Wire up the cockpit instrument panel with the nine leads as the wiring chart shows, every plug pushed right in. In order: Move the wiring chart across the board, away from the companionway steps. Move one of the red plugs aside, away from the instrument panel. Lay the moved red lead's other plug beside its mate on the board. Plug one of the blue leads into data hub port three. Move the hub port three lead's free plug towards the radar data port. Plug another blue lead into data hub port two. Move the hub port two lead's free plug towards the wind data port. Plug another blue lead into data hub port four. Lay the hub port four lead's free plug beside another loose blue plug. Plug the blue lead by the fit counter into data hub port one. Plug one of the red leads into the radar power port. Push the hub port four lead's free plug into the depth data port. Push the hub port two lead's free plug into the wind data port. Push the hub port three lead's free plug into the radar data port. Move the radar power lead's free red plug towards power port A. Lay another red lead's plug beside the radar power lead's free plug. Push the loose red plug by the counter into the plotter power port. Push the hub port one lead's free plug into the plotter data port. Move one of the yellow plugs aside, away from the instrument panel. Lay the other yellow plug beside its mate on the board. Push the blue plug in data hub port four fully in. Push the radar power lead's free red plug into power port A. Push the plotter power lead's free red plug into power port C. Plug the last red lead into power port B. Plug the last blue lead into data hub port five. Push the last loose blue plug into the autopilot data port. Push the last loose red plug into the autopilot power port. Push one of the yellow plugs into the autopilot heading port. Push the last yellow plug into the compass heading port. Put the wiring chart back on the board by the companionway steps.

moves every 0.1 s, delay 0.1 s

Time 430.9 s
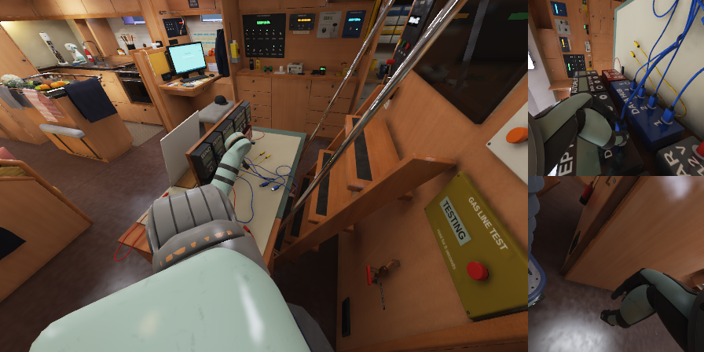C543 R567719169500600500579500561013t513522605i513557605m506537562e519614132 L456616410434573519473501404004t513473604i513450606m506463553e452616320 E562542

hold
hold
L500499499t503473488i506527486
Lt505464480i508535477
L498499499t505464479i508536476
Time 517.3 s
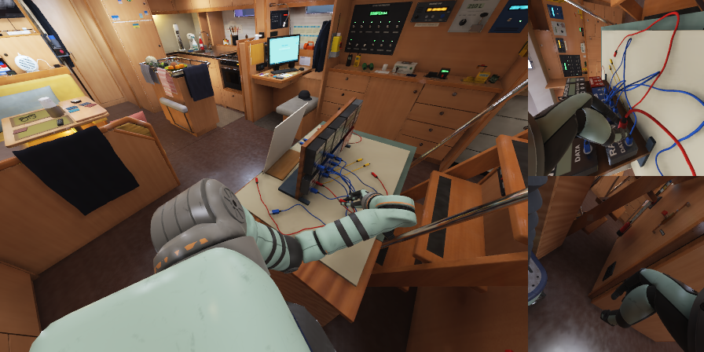C543 R565719168500600500579500561013t513522605i513557605m506537562e517613131 L567626348445574539442500418001t512469605i514449606m506462553e510619301 E562542

L501498500500500499500t502490497i501510497
L499499501t502494498i500507498
Lm500500501
hold
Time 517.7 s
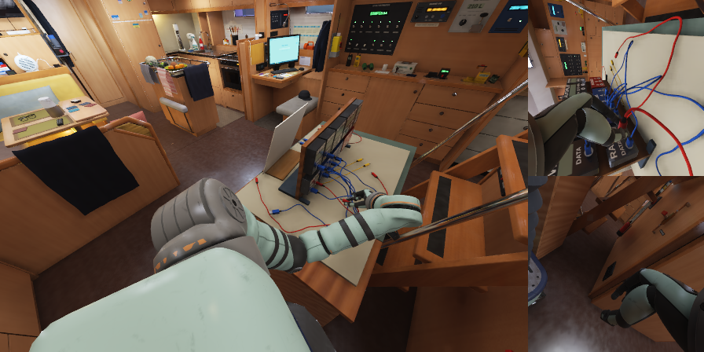C543 R565719168500600500579500561013t513522605i513557605m506537562e517613131 L570625348445574538443500418002t513470605i513449606m506462553e513618301 E562542

Lm500501502
hold
hold
L500499502 B499500500
L502499504 B496499500
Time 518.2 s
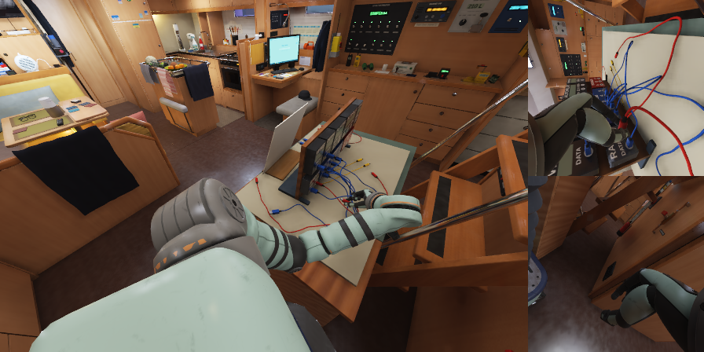C543 R565719168500600500579500561013t513522605i513557605m506537562e517613131 L570625348445574538443500418001t513470605i513449606m506463555e512618301 E562542

L504498506 B493497500
L504497507 B491496500
L505498507 B489496500
L506498507t500493498 B489496500
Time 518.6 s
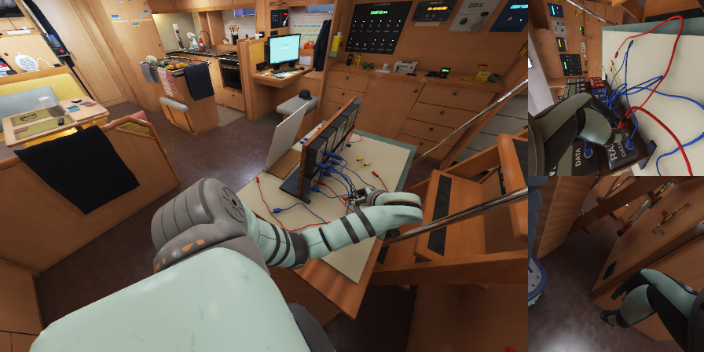C543 R565719167500600500579500561013t513522605i513557605m506537562e516613130 L571625349445574538443500418001t513470605i513449606m506463555e513617301 E562542

L504498507 B492496500
L503499505 B495498500
L502500504
L500500504 B499499500
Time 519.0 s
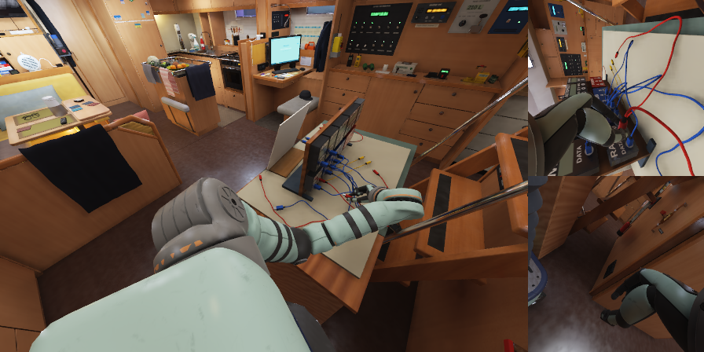C543 R566719168500600500579500561013t513522605i513557605m506537562e518613132 L574625353445574538443500418001t512470605i513449606m506463555e516615305 E562542

L497500505 B500497499
L494498505 B500495497
L493498506500499500500 B500493496
L492498508 B501492496
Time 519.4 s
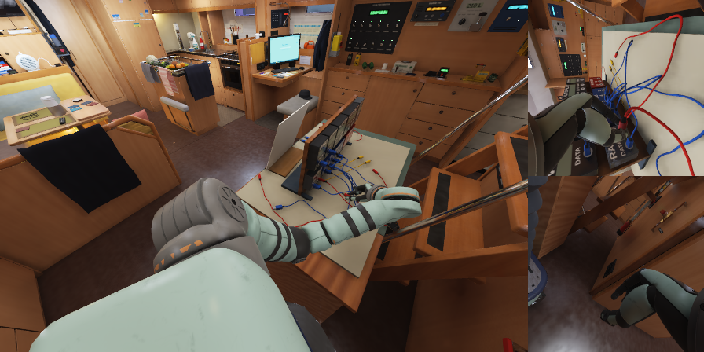C543 R565719167500600500579500561013t513522605i513557605m506537562e517613131 L573625354445574538443500418001t512470605i513449606m506463555e515615305 E562542

L490498510500499500500e493501509 B501491495
L489499513500498500500e492501510 B500489494
L487499515 B500487493
L485498514500499500500 B501486492
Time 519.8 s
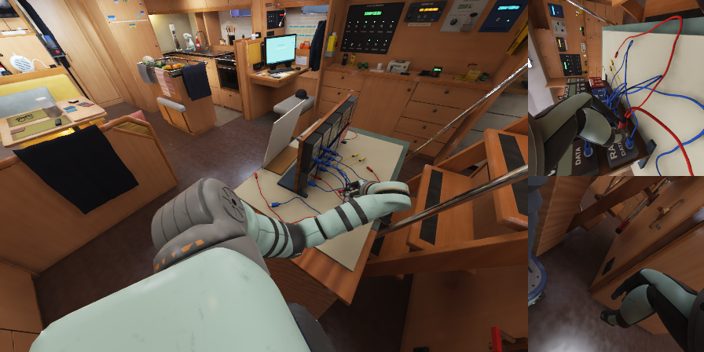C543 R565719168500600500579500561013t513522605i513557605m506537562e517613131 L569625359444574537445500417001t512470605i513449606m506463555e512616309 E562542

L485498515500498500500 B501486492
L485499516 B500485492
L484499517501498500500 B500484491
L483498517 B501484491
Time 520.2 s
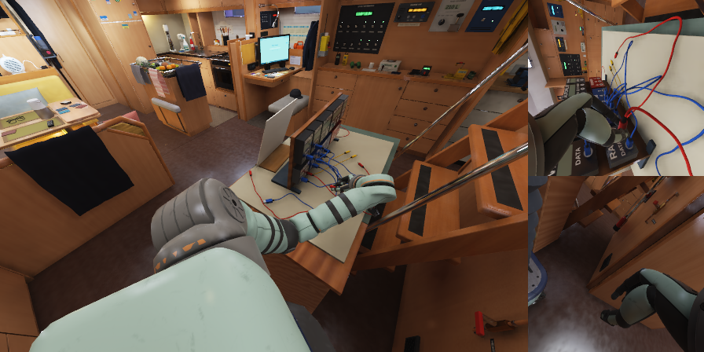C543 R565719168500600500579500561013t513522605i513557605m506537562e517613131 L562626366443574536446500416001t512470605i513449606m506463555e508616312 E562542

L482498517500498500500 B501485491
L483499517 B501485491
L484499517500498500500e488499511 B500484492
L484499516 B500485492
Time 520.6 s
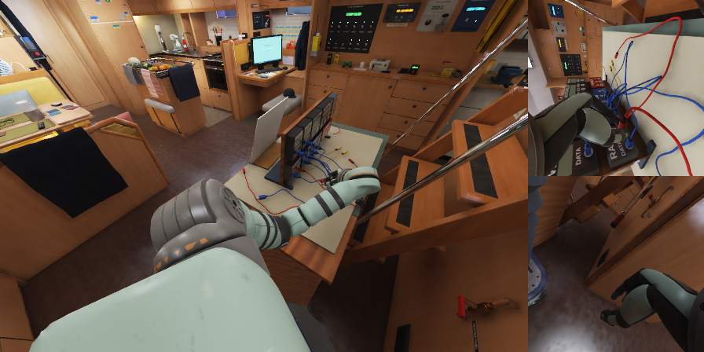C543 R565719168500600500579500561013t513522605i513557605m506537562e517613131 L556625373443574534449500414001t512470605i513449606m506463555e504617316 E562542

L484498514500499500500 B501486492
L485498513500498500500 B501487493
L487499512 B500488494
L488499511500499500500 B500489494
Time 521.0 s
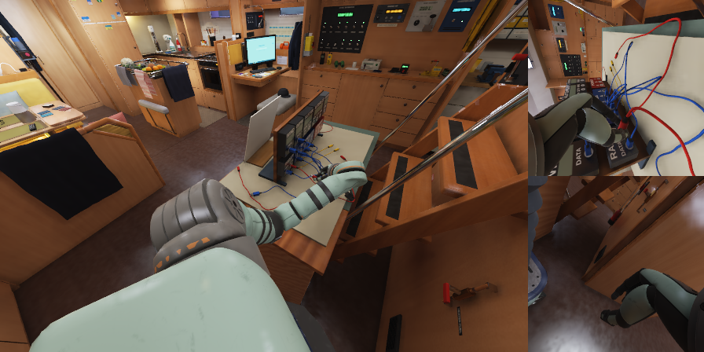C543 R565719168500600500579500561013t513522605i513557605m506537562e517613131 L550625380442574533451500413001t512470605i513449606m506463555e499617320 E562542

L489498510 B501491495
L492498508500499500500 B500493496
L494499507 B500494496
L495499504 B500496497
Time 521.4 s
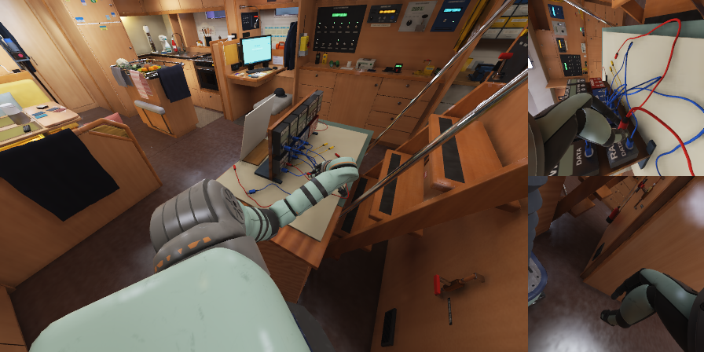C543 R565719168500600500579500561013t513522605i513557605m506537562e517613131 L544625384441574532452500412001t512470605i513449606m506463555e496616322 E562542

L496499502 B500498499
L494499503
L493499503500499500500 B502500500
L494499500 B503500499
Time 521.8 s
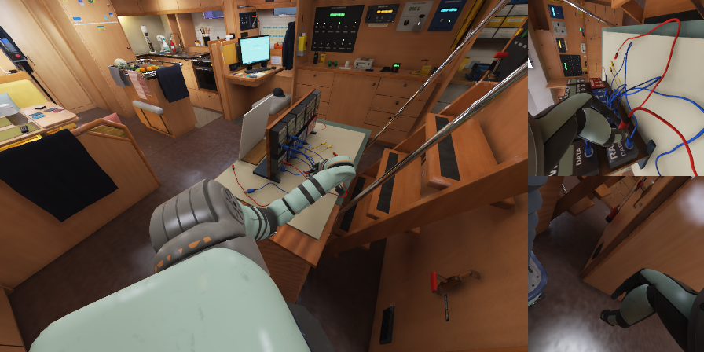C543 R565719168500600500579500561013t513522605i513557605m506537562e517613131 L543625386441574532452500412001t512470605i513449606m506463555e494616323 E562542

L495499499 B504500498
L493499498 B506500497
L490499497500499500500 B508500497
L488499497 B509500496
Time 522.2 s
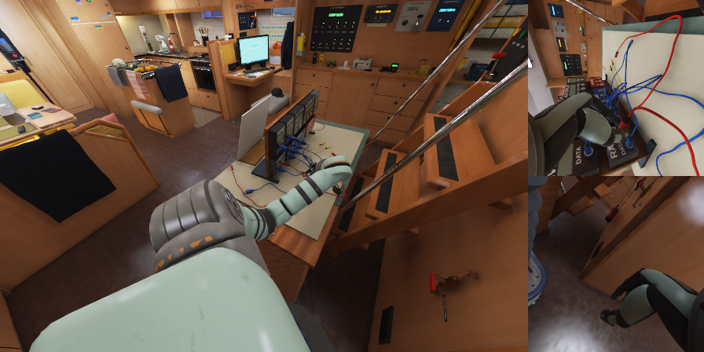C543 R566719168500600500579500561013t513522605i513557605m506537562e518613131 L540625386441574531453500412001t512470605i513449606m506463555e493617322 E562542

L487499498500499500500e488503499 B510500496
L485499497500499500500 B511499495
L483499496500499500500 B512499494
L482498495500498500500 B513500494
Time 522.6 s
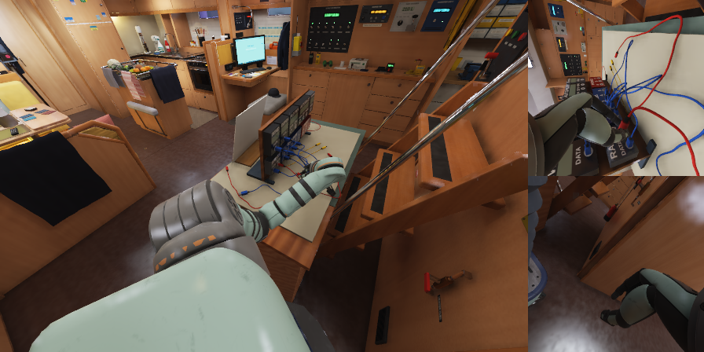C543 R566719168500600500579500561013t513522605i513557605m506537562e518613131 L534625384441574531454500411001t512470605i513449606m506463555e488619321 E562542

L481498495 B514500494
L480499495 B515499494
L480500495500498501500 B515499494
L479499494 B516500493
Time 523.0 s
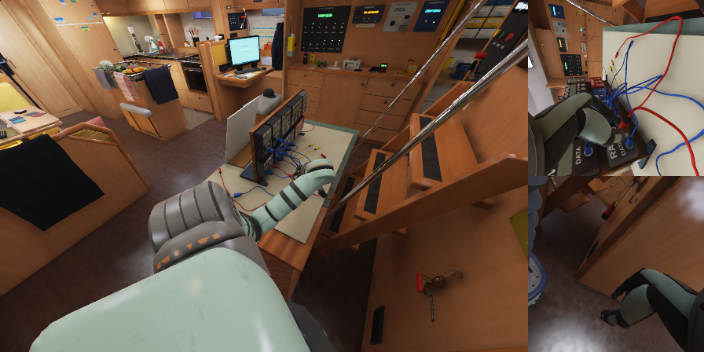C543 R566719168500600500579500561013t513522605i513557605m506537562e518613131 L526625382440575530456500410001t512470605i513449606m506463555e482621318 E562542

L478498494500498500500 B516500493
L479499495e483503494 B516499493
L479499494500498500500e482502495 B516499493
L479499493e484503493 B516500493
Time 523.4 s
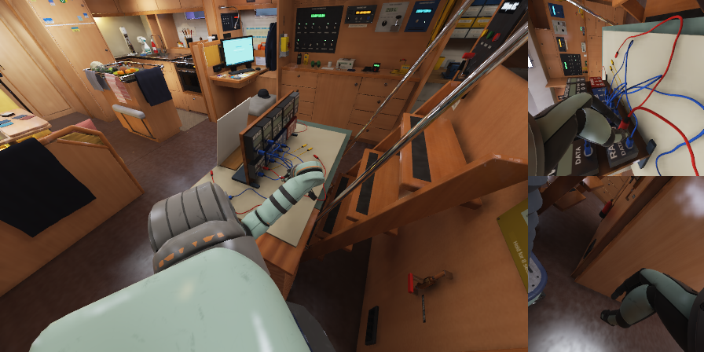C543 R566719168500600500579500561013t513522605i513557605m506537562e517613131 L516625379440575528458500409001t512470605i513449606m506463555e475623314 E562542

L479499494500498501500e485503491 B516500493
L479499494e486502491 B516499493
L481499494e485501492 B515499493
L482499494500499500500e486501492 B514500494
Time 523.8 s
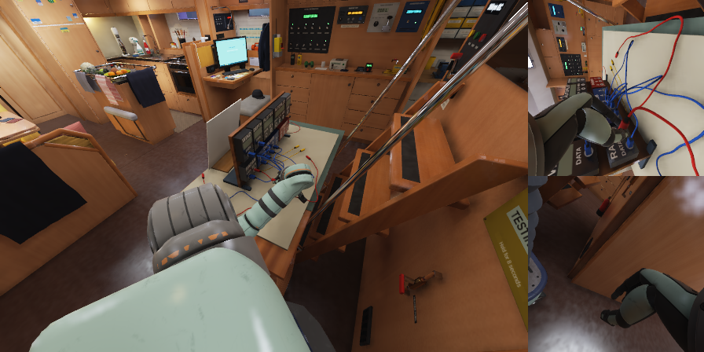C543 R566719168500600500579500561013t513522605i513557605m506537562e518613131 L507625377439574527460500408001t512470605i513449606m506463555e467624311 E562542

L482498494500498500500e488501492 B513500494
L483499495e489500493 B512500495
L485499495e489500494 B511500495
L487499496500499500500e491500494 B510499496
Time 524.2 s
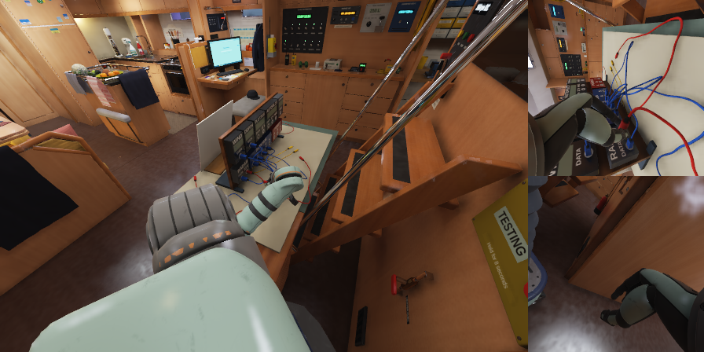C543 R565719168500600500579500561013t513522605i513557605m506537562e517613131 L499625374439574526461500408001t512470605i513449606m506463555e461625307 E562542

L489499496e493500495 B509499496
L491498496500499501500e493499496 B507500497
L493498497 B506500498
L494499499500499500500 B505500498
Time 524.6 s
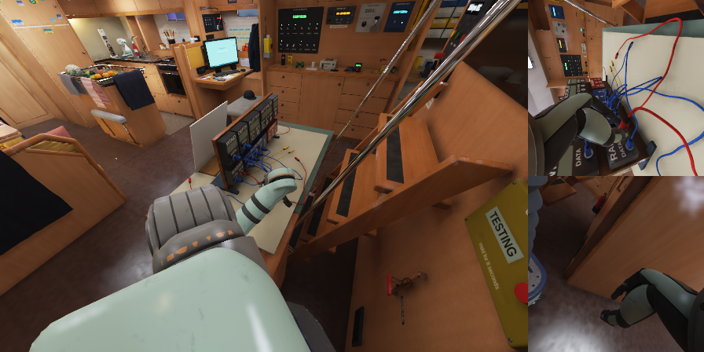C543 R565719168500600500579500561013t513522605i513557605m506537562e517613131 L494625373438574525462500407001t512470605i513449606m506463555e457624305 E562542

L496499499
hold
hold
L503491501
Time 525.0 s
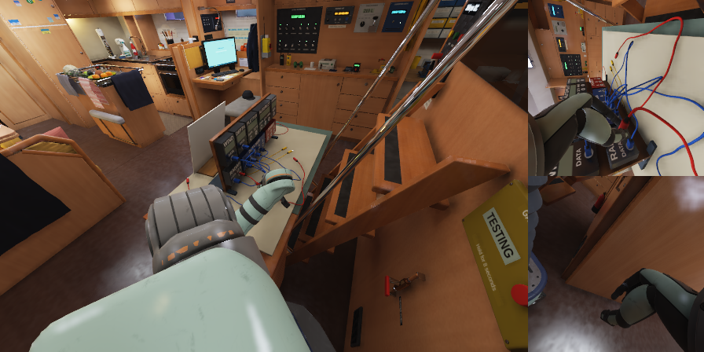C543 R565719168500600500579500561013t513522605i513557605m506537562e517613131 L492625372438574525463500407001t512470605i513449606m506463555e456624304 E562542

L507483503500501500500
L513473506500502500500
L518463509500502500500t500493498i502508497
L520459513500502500500t500491498i502509497
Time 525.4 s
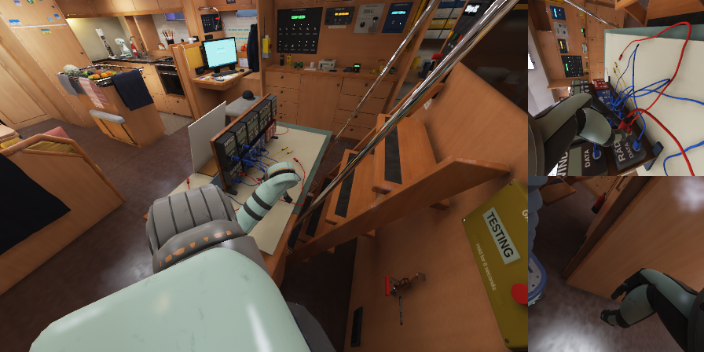C543 R566719168500600500579500561013t513522605i513557605m506537562e518613131 L495618373438574526462500408001t512470605i513449606m506463555e463625307 E562542

L521461518500502501500t500490497i502510496m500499499e541489529
L520469527t501488496i501511496e531484533
L519477535500501500500t502487496i501512496m500499498e521481534
L519484541t503486495
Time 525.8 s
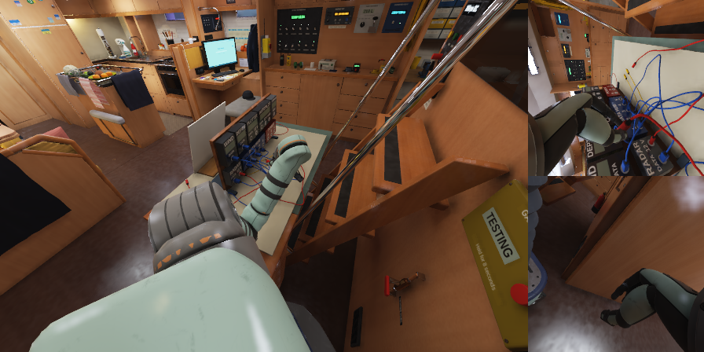C543 R565719168500600500579500561013t513522605i513557605m506537562e517613131 L504603382439574527460500408001t510470605i514450605m506462554e481621319 E562542

L519488546i502513496
L518492548t504486495
L516495548t502492497i501507497
L512501547501502499500
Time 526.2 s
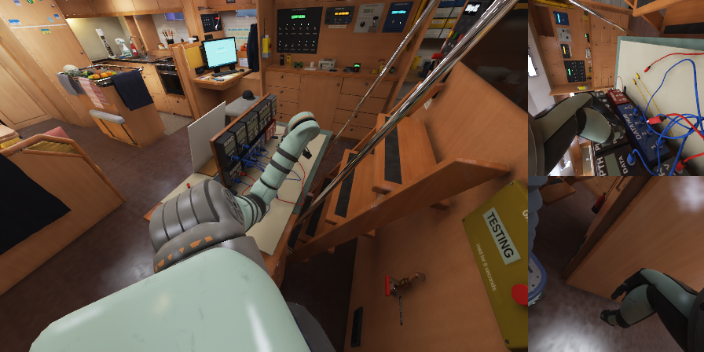C543 R566719168500600500579500561013t513522605i513557605m506537562e517613131 L512598399438574526459499409000t512464603i514456604m506462553e487610334 E562542

L507508546502503499500t501500502i500500502m500501510e486474525
L503516546502504499500
L498521545501504499500t501499501i500502501
L491519540501504499500t501495499i501506498m499500502
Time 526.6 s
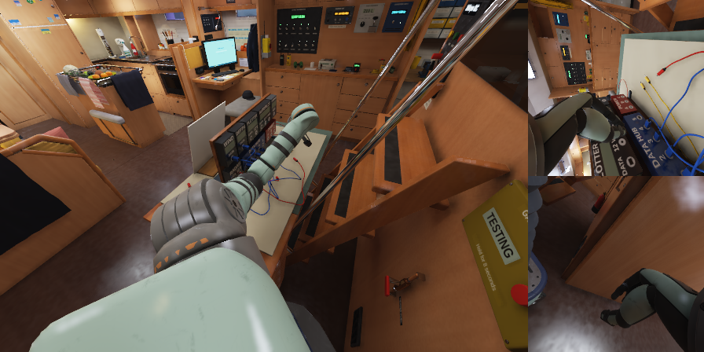C543 R565719168500600500579500561013t513522605i513557605m506537562e517613131 L517601422439574528457499410000t512465605i514454606m506464560e484598345 E562542

L488515532t501492497i501509497m500500499
L492508516501502499500t501495498i501505498m500500497
Lt501494498i501505498
L499499499m500500497
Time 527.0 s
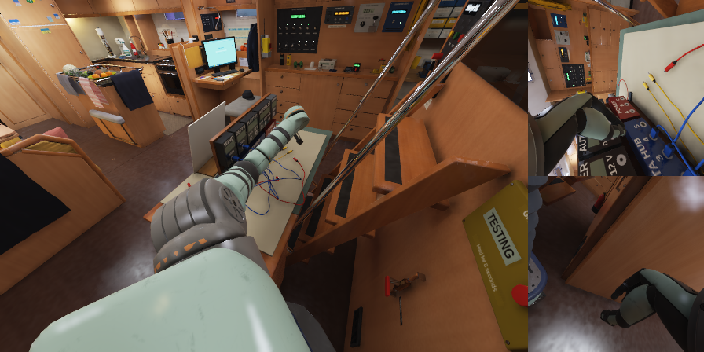C543 R566719168500600500579500561013t513522605i513557605m506537562e517613131 L514608435440574530455499411000t512464605i514456606m505463561e482592349 E562542

Lt502495498
L500498499i501505499
L501499496499502499500t501499499i500501500
L503502492498504498500t501507500i500494500m500500502
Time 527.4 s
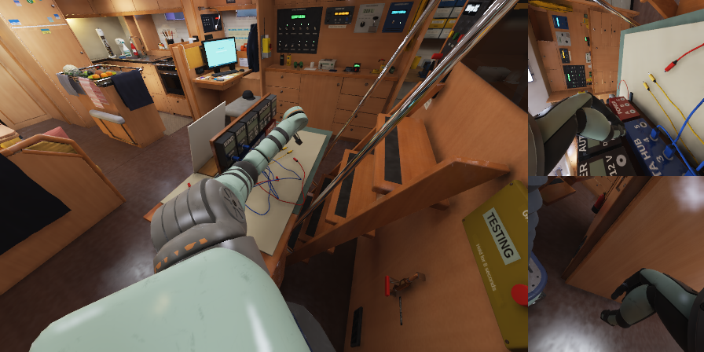C543 R566719168500600500579500561013t513522605i513557605m506537562e517613131 L514608436441574531454500411000t512464604i514456606m505463558e481592349 E562542

L506505487497506496500t501513500i499488500m500500504
L507507482497509494500t500513500i498486500
L508508478496512493500t500509500i499491500
L508510477494513493500t500504500
